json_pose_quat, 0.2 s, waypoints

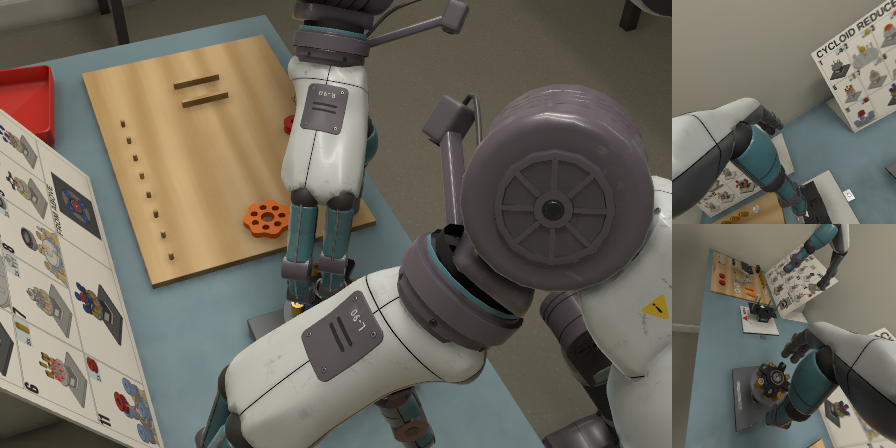R 616 21 951, 0 1 -100, 59 80 0, 95, tips 21 0 153, 34 115 155, 9 116 155. L 734 276 1047, 0 0 -100, -100 0 0, 119, tips 22 14 152, 30 -130 154, 6 -130 154. Camera 824 529 1538, -27 -65 -72, -93 37 1
{"right": {"position": [0.616, 0.021, 0.951], "rotation": [0.004, -0.313, -0.950, -0.003], "gripper": 0.095, "thumb": [0.021, 0.000, 0.153], "index": [0.034, 0.115, 0.155], "middle": [0.009, 0.116, 0.155]}, "left": {"position": [0.734, 0.276, 1.047], "rotation": [0.000, -0.707, 0.707, 0.001], "gripper": 0.119, "thumb": [0.022, 0.014, 0.152], "index": [0.030, -0.130, 0.154], "middle": [0.006, -0.130, 0.154]}}

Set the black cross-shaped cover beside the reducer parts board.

{"right": {"position": [0.622, 0.033, 0.950], "rotation": [-0.001, -0.359, -0.933, -0.005], "index": [0.034, 0.116, 0.155]}}
